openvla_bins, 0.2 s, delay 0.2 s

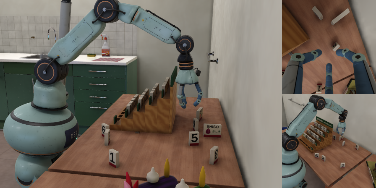R 202 40 1264, 8 97 24, 32 20 -93, 44, tips 0 -31 146, 26 15 146, -26 15 146. Base. Camera 1333, 0 -97 -24

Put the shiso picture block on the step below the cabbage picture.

157 144 145 132 156 129 80 128 128 128 128 128 128 128 128 128 128 128 128
